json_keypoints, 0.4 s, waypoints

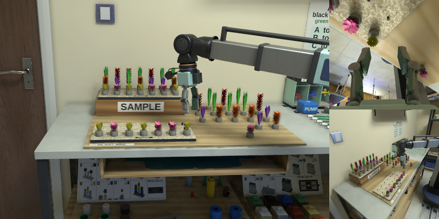R 613 -409 117, -10 11 -99, -71 -71 0, 49. Base. Camera 836 690 445, -11 -95 -29, -99 11 3
{"arm": {"points": [625.5, -421.4, 236.1, 637.3, -384.3, 117.4, 588.7, -433.2, 117.4]}, "base": [0.0, 0.0, 0.000]}

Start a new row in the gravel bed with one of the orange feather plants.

{"arm": {"points": [509.8, -528.3, 237.9, 533.3, -503.5, 117.7, 484.7, -552.5, 118.0]}, "base": [-0.2, 0.0, 0.000]}
